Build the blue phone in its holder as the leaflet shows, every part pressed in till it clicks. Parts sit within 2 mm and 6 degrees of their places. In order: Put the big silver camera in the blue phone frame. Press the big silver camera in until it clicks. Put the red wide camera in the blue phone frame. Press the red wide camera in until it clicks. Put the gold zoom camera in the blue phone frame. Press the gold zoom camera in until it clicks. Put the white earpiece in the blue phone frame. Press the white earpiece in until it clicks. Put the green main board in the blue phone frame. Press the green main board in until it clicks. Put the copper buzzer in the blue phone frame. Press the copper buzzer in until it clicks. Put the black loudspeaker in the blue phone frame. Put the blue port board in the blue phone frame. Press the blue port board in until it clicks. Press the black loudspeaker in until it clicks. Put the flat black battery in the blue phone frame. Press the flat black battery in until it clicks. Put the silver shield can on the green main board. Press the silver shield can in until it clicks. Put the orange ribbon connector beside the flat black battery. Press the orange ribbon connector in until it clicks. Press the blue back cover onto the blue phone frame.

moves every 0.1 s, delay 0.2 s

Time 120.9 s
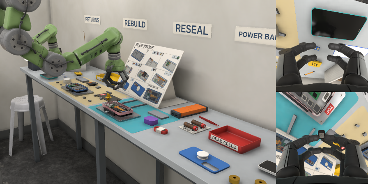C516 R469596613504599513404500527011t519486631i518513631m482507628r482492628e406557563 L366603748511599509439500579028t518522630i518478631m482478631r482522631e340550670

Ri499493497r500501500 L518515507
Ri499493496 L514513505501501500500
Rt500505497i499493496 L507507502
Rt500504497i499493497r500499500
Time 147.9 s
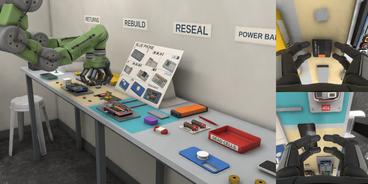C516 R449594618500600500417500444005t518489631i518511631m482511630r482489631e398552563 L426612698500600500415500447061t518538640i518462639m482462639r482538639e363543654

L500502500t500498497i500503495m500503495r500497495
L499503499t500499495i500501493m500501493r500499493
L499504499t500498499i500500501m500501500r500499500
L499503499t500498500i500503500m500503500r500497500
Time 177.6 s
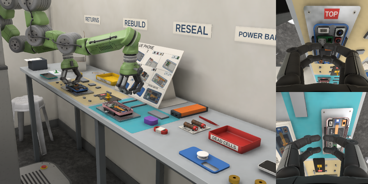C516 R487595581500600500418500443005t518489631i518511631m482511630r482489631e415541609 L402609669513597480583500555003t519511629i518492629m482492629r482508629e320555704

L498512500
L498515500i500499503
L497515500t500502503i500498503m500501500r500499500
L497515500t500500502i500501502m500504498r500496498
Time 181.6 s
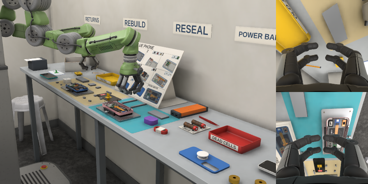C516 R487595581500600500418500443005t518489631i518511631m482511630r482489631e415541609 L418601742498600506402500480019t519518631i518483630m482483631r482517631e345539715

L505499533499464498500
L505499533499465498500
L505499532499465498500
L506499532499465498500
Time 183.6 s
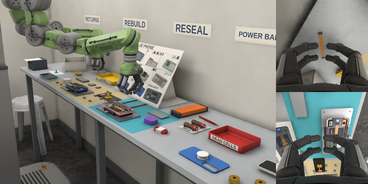C516 R487595581500600500418500443005t518489631i518511631m482511630r482489631e415541609 L426614779500600500471500404019t519518631i518483630m482483631r482517631e363534737

L499506500
hold
hold
hold
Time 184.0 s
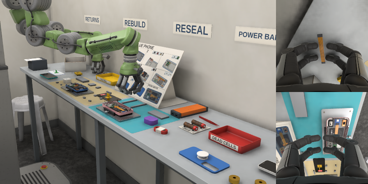C516 R487595581500600500418500443005t518489631i518511631m482511630r482489631e415541609 L426617779500600500471500404019t519518631i518483630m482483631r482517631e364535737

Lt500495500i500505500m500505500r500495500
hold
Lt500495500i500505500m500505500r500495500
Lt500497500i500505500m500505500r500495500
Lt500497500i500505500m500505500r500495500
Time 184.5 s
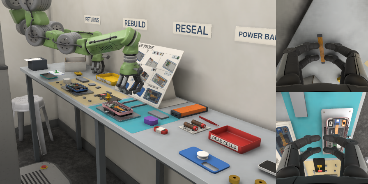C516 R487595581500600500418500443005t518489631i518511631m482511630r482489631e415541609 L426617779500600500471500404008t519512631i518488630m482488631r482512631e364535737

Lt500497500i500505500m500505500r500495500
L499500500t500496500i500502500m500501500r500499500
L499500500499500500500t500500499i500503498m500503498r500497498
Lt500498497i500506496m500506496r500494496
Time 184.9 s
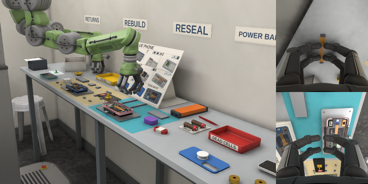C516 R486595581500600500418500443005t518489631i518511631m482511630r482489631e415541609 L426617779500600500471500404003t519510631i518491631m482490631r482510631e364535737

hold
L499498500t500498498i500505497m500505497
L499495500
L498490500
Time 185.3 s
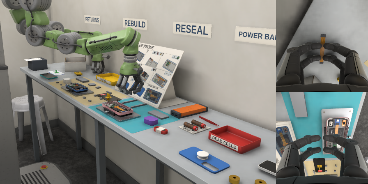C516 R487595581500600500418500443005t518489631i518511631m482511630r482489631e415541609 L426617779500600500471500404003t519510630i518492630m482491630r482510630e364535738

L498485500
L499483500
L499483500
L498488500
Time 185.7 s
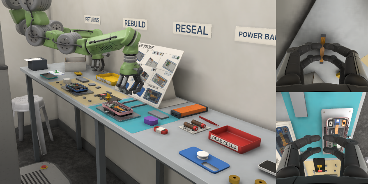C516 R486595581500600500418500443005t518489631i518511631m482511630r482489631e415541609 L426611779500600500471500404003t519510630i518492630m482491630r482510630e363533737

L498494500
hold
hold
hold
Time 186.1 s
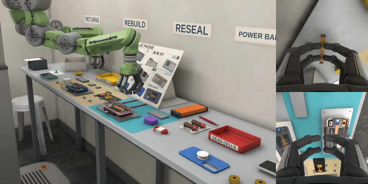C516 R487595581500600500418500443005t518489631i518511631m482511630r482489631e415541609 L426609779500600500471500404003t519510630i518492630m482491630r482510630e363532737

L498494489500502500500e496506492
L496489477500504500500e490509484
L494489464500506500500e486510478
Re501500500 L493490457500507500500e484505475
L492495451500508500500
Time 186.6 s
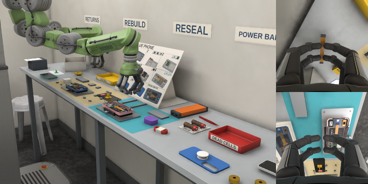C516 R487595581500600500418500443005t518489631i518511631m482511630r482489631e415541609 L425606773500600500467500406003t519510630i518492630m482491630r482510630e359535731

L492498449500509500500
L492500448499509501500
L493500448499508501500
L493500448499508500500e485507479
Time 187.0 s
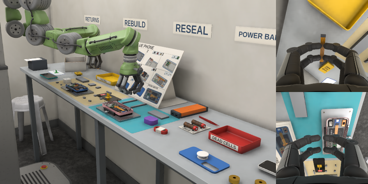C516 R486595581500600500418500443005t518489631i518511631m482511630r482489631e415541609 L422604752500600501455501411003t519510630i518492630m482491630r482510630e350537719

L492500447499509500500e485509481
Re501500500 L492500447499509500500e487511483
L493500448499509500500e489509485
Re501499500 L493501447499509500500e490507486
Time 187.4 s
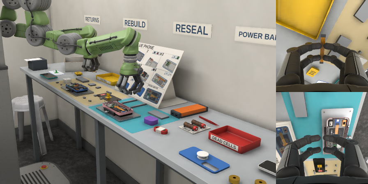C516 R487595581500600500418500443005t518489631i518511631m482511630r482489631e415541609 L419604726500600501443501418003t519510630i518492630m482491630r482510630e343540711

L493500448499509501500
L492500448499509501500
L492500448499508500500
L492500447499508500500
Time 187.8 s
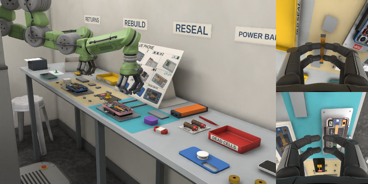C516 R487595581500600500418500443005t518489631i518511631m482511630r482489631e415541609 L416604704500600501432500426003t519510630i518492630m482491630r482510630e339542705

L493499448500509500500
L493499449500509500500
L493500452499508500500
L494502460499506500500
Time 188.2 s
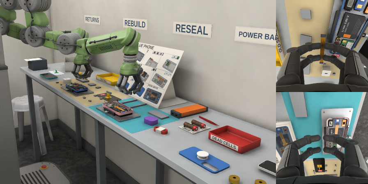C516 R486595581500600500418500443005t518489631i518511631m482511630r482489631e415541609 L413604681500600501424501436003t519510630i518492630m482491630r482510630e338541700

L495505470499504500500
L496508479
L497510486499501500500
L498507493
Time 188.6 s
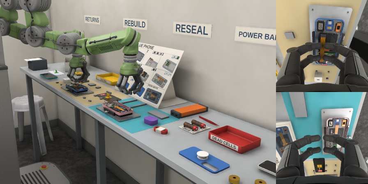C516 R487595581500600500418500443005t518489631i518511631m482511630r482489631e415541609 L411606668500600501420500440003t519510630i518492630m482491630r482510630e340541696

hold
hold
hold
L499499500
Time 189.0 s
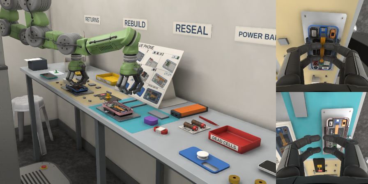C516 R487595581500600500418500443005t518489631i518511631m482511630r482489631e415541609 L411608665500600500419500441003t519510630i518492630m482491630r482510630e340542696

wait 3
Re500495500 L498504500e500496500
L498507500499499499500e500498500
L499505500e500500500
Le500502500
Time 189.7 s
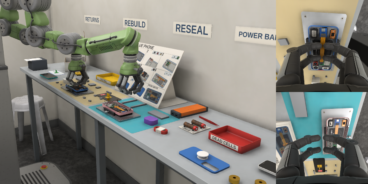C516 R487595581500600500417500444005t518489631i518511631m482511630r482489631e415540609 L411610665500600500420500441003t519510630i518492630m482491630r482510630e340541696

Lt500499499i500502498m500503498r500497498
Lt500502500i500497499m500498499r500502499
Lt500504500i500494500m500495500r500505500
Lt500505501i500493501m500494501
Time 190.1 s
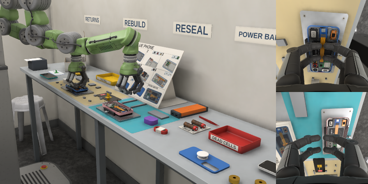C516 R486595581500600500418500443005t518489631i518511631m482511630r482489631e415540609 L411610665500600499420500440003t519511630i518492630m482491630r482510630e340542696

Lt500503501r500504501
Li500498500m500498500
L498497500
L498494500
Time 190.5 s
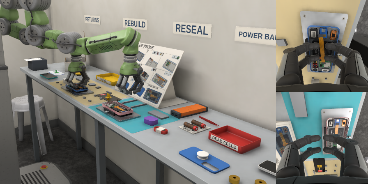C516 R487595581500600500418500443005t518489631i518511631m482511630r482489631e415540609 L411610665500600500420500440014t519515631i518485630m482485631r482515631e340542696

L498494501t500499500
L498496501t500496500i500502500m500503500r500497500
Lt500494500i500504500m500505500r500495500
Li500504501r500495500
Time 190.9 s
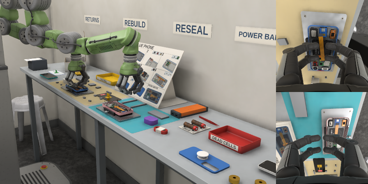C516 R487595581500600500418500443005t518489631i518511631m482511630r482489631e415540609 L410608665500600500420500440013t519514631i518485630m482486630r482515631e339541696

Lt500496500i500505500m500505500r500495500
L498501500t500497500i500505500m500505500r500495500
L498502501t500496500i500505500m500505500r500495500
L499503501t500496500i500505500m500504500r500496500
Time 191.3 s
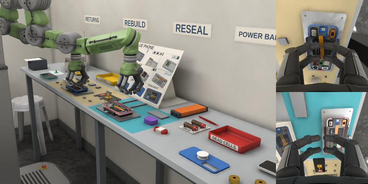C516 R487595581500600500418500443005t518489631i518511631m482511630r482489631e415540609 L410608665500600500420500440001t519508631i518491631m482492631r482508631e339541696

L499504500t500499498i500503498m500503498r500497498
L499506500t500498498i500504498m500504498r500495498
L499509500m500505498r500495497
L498512501
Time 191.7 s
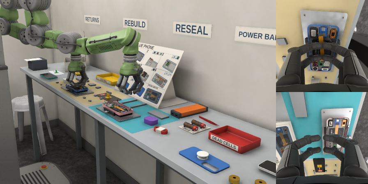C516 R486595581500600500418500443005t518489631i518511631m482511630r482489631e415540609 L410610665501600499420500440000t519506630i518493630m482494630r482506630e339542696

L498515501m500504499r500496499
L498517501t500496498i500506497m500506498r500493498
L498518501500500501500t500494498i500508496m500509497r500491498
L497516501t500495498r500491498
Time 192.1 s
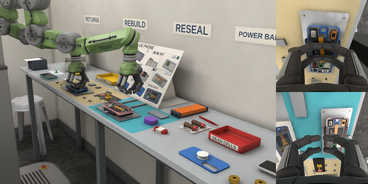C516 R486594581500600500418500443005t518489631i518511631m482511630r482489631e415540609 L411611665501600500420501440000t519506629i518494630m482494629r482506628e340542696

L497511501t500497499i500505498m500505499r500494500
L497506501t500501501i500500501m500500501r500500502
L497499501t500504501i500496501m500496502r500504502
L497493501r500504502
